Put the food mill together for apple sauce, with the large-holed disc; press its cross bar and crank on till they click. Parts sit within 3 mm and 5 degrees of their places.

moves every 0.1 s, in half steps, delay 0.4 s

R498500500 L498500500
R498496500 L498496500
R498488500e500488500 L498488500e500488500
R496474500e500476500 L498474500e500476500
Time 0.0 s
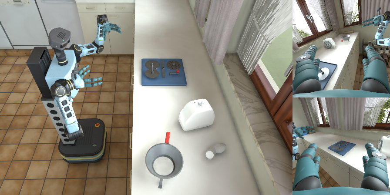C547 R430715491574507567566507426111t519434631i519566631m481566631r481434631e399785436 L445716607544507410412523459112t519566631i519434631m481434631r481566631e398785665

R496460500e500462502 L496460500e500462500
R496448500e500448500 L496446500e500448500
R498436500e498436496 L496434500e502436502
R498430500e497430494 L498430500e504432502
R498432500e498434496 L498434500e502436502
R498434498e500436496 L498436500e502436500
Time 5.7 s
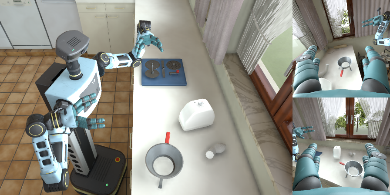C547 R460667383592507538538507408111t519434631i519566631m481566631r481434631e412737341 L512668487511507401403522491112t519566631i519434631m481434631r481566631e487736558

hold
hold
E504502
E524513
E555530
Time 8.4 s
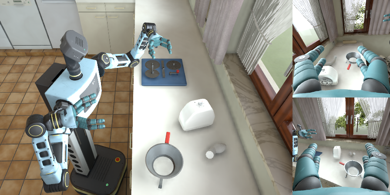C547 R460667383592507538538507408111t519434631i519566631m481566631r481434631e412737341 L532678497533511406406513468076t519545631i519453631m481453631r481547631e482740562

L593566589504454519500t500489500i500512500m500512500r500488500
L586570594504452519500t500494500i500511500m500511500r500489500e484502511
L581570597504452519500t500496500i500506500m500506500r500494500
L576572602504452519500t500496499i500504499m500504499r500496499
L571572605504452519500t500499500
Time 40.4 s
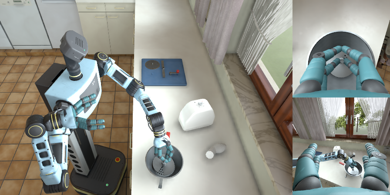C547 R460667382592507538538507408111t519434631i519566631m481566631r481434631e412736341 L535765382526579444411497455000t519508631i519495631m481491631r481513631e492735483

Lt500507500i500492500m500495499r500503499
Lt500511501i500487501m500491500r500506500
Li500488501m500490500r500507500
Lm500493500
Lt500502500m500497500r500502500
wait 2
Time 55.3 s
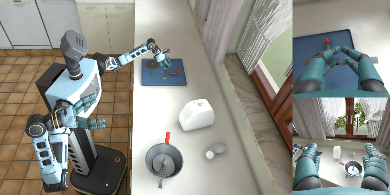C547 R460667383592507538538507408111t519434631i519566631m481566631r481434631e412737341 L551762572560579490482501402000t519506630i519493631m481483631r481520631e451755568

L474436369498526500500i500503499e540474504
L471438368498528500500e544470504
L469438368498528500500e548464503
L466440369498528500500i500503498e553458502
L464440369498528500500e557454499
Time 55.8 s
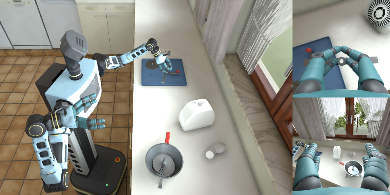C547 R460667383592507538538507408111t519434631i519566631m481566631r481434631e412737341 L548750546557579480466501406000t519506630i519493631m481483631r481520631e456752569

L462442370498530502500e562452494
L460444368500530502500e570452485
L460448368498530500500e575458472
L463452366498530500500e580468454
L465458363498532500500
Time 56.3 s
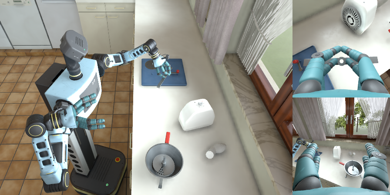C547 R460667383592507538538507408111t519434631i519566631m481566631r481434631e412737341 L543738519553579470449501414000t519506630i519493630m481483631r481520631e466745570

L470462360498532500500e585468429
L475470357498532500500e581474420
L479474355498530500500
L485482355498528500500
L490488353498526500500
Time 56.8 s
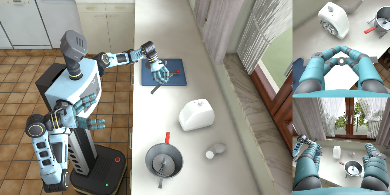C547 R460667383592507538538507408111t519434631i519566631m481566631r481434631e412736341 L536728493545580460433501425000t519506630i519493630m481483631r481520631e481737564

L496494353498524500500
L500496351498522498500
L502500352498520498500e535486383
L504504352498518498500i500504499e525488381
L504510354498516498500
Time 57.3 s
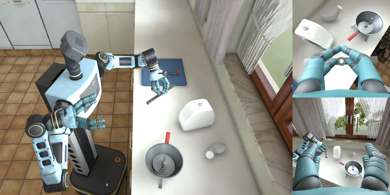C547 R460667382592507538538507408111t519434631i519566631m481566631r481434631e412736341 L533725464537580453421500439000t519506630i519493630m481483631r481520631e496733546

L504516354498514498500
L503526356498514498500
L503534358498512498500
L500542362498510498500
L500550364498510498500
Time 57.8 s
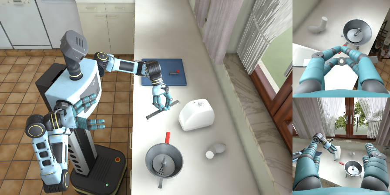C547 R460667382592507538538507408111t519434631i519566631m481566631r481434631e412736341 L535726435530580448414500450000t519506630i519493630m481483631r481520631e503730523

L497556367498508498500e473494399
L495564371498508498500e465496397
L493568376498506498500
L493572389498506498500
L494574417
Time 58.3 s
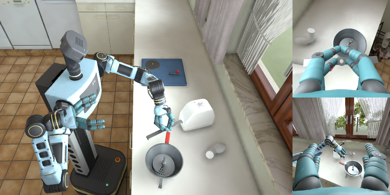C547 R460667382592507538538507408111t519434631i519566631m481566631r481434631e412736341 L536734406526580447410500457000t519506630i519493630m481483631r481520631e503726502

L494570448
L496552477
hold
hold
L498502502
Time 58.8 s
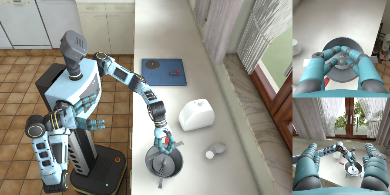C547 R460667382592507538538507408111t519434631i519566631m481566631r481434631e412736341 L535747384524581446408501461000t519506630i519493630m481483631r481520631e495725483

hold
hold
hold
hold
hold
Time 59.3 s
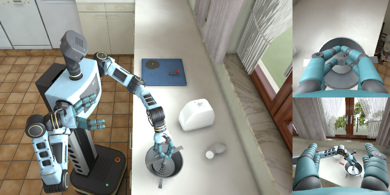C547 R460667382592507538538507408111t519434631i519566631m481566631r481434631e412736341 L535753382524580445408501461000t519506630i519493630m481483631r481520631e494727481

hold
Li500503499
L499498506
hold
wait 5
L499502506498500502500
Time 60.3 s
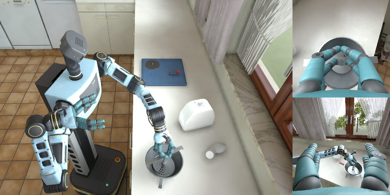C547 R460667382592507538538507408111t519434631i519566631m481566631r481434631e412736341 L535753382524580445408501461000t519506630i519493631m481483631r481520631e494727482

L499506506
L499512506497500504500
L499514506
L499516506498500502500
L499516504
L497518504
L497518504
hold
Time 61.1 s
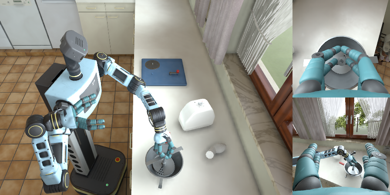C547 R460667382592507538538507408111t519434631i519566631m481566631r481434631e412736341 L535755382523580444408499461000t519506630i519493631m481483631r481520631e494728482

hold
hold
hold
hold
hold
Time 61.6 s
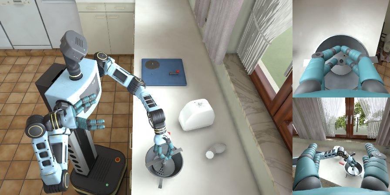C547 R460667382592507538538507408111t519434631i519566631m481566631r481434631e412736341 L535758382523579444408499461000t519506630i519493631m481483631r481520631e494730483

L499518504
L497536504
L497546504
L497542504
L497534504
L497528504
L497530504i500504498
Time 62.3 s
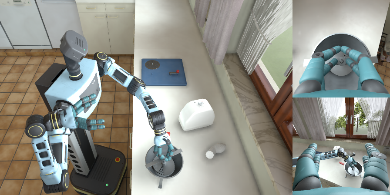C547 R460667382592507538538507408111t519434631i519566631m481566631r481434631e412736341 L535762382523579444408499461000t519506630i519493631m481483631r481520631e493731483

hold
hold
hold
L501526504
L501522504
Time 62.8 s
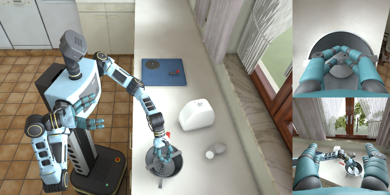C547 R459667382592507538538507408111t519434631i519566631m481566631r481434631e412737341 L535765382524578443408500461000t519506630i519493630m481482630r481518630e493733483

L501506504
L501492504
L499490504
hold
Li500503499
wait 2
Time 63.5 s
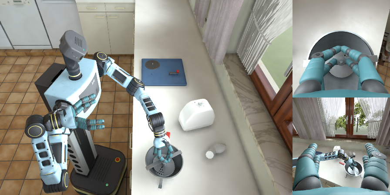C547 R460667382592507538538507408111t519434631i519566631m481566631r481434631e412737341 L535765382523579444408499461000t519506630i519493630m481482630r481519630e493732483

Lm500504499
hold
hold
hold
hold
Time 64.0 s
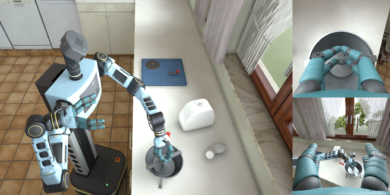C547 R460667382592507538538507408111t519434631i519566631m481566631r481434631e412736341 L535764382523579444408499461000t519506630i519493630m481483630r481518631e493732484

hold
L497502504
L499504504t500502500i500499499m500502499r500499499
Lt500512501i500490500m500496500r500504500e495506495
Lt500519501i500482501m500492501r500507501
Lt500517501i500483501m500491501r500507501
L498500502t500510500
hold
Lt500501500
hold
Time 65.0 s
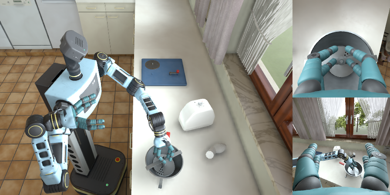C547 R460667382592507538538507408111t519434631i519566631m481566631r481434631e412736341 L535764382523579444408499461023t519520631i519481631m481479631r481522631e493733483

hold
L499468504t500511500i500489500m500488500r500512500
L501438504t500523500i500477500m500476500r500524500
L512404512500496500500t500526500i500473500m500473500r500527500
L526386521500488500500t500518499
L554388537500478500500
L576402551498468502500
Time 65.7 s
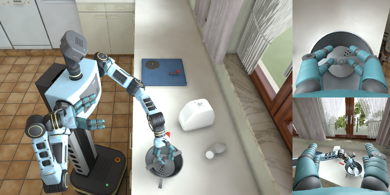C547 R460667382592507538538507408111t519434631i519566631m481566631r481434631e412736341 L535764382523579444408499461041t519529632i519472631m481472631r481528631e493733483

L593418567498460502500
L599430576498454502500
L601438587498452502500e515460517
L598446592498452502500e513466515
L595454600498452500500
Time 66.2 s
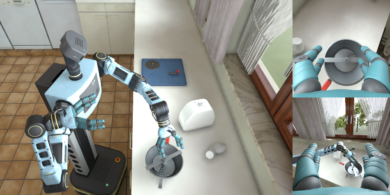C547 R460667382592507538538507408111t519434631i519566631m481566631r481434631e412736341 L542744386528579446412498452093t519555631i519446631m481446631r481554631e496722483

L589462607500450500500
L586470614500450500500
L581478620498450500500
L576484625498450500500
L571488630498450500500
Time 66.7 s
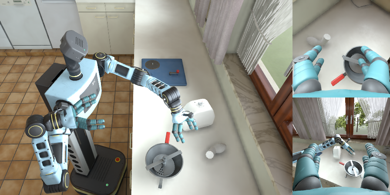C547 R460667382592507538538507408111t519434631i519566631m481566631r481434631e412736341 L562732403542579456431496427094t519555631i519445631m481445631r481554631e499715488

L564492633498450502500
L557494635498450500500
L549496638498450500500e514506552
L544498639498450500500e510510553
L536498641498450500500e508514554
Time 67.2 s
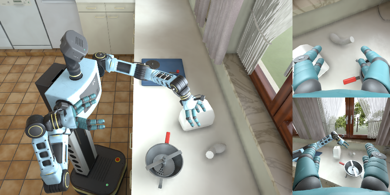C547 R460667382592507538538507408111t519434631i519566631m481566631r481434631e412736341 L579728426554579472460495409094t519555631i519445631m481445631r481554631e503712497

L531498645498450500500e509502561
L525500645498452500500e505500568
L519500646498452500500e505494568
L512502647498452500500e499504567
L506502648498452500500e500502563
